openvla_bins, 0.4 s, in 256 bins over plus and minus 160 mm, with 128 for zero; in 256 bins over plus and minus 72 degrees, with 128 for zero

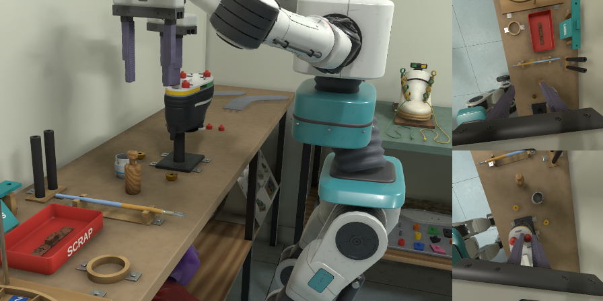R -141 -183 1286, -4 94 33, -79 -23 57, 20. L -154 -146 1004, -4 94 32, -96 -13 25, 70. Base. Camera 485, 4 -95 -32

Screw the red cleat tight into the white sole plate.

128 128 129 124 214 158 0 128 128 128 128 128 128 139 128 128 128
